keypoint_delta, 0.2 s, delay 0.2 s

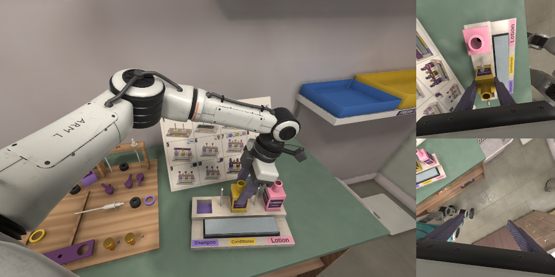R 470 190 -62, 0 100 0, 90 0 -44, 128. L 97 470 330, -26 97 -1, 4 0 -100, 47. Base. Head 26 38. Camera 577, 0 62 79, 100 0 0

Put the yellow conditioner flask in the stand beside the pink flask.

R500500500 L500503500500501486499501514 B500500500
